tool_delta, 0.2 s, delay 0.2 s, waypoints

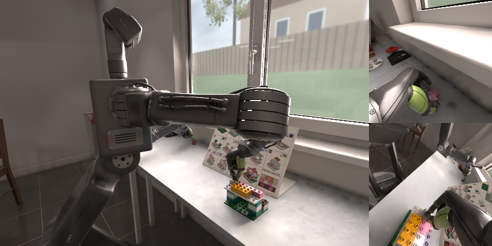R 183 370 662, 0 100 -3, -62 2 79, 0, tips 15 42 123, 17 51 125, 6 44 68, -10 40 60, -21 40 54. L 50 432 1345, 49 87 12, 24 0 -97, 30, tips 15 -16 124, 15 -78 126, 6 -44 74, -10 -40 66, -21 -39 60. Base. Camera 1234, -1 22 97, 100 3 0

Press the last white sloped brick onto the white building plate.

R500499497500501499500t502515494i502487494m500500497r500501498l500501498 L495501512499499500499t500500500i500500500m500500499r500500499l500500500 B500500500
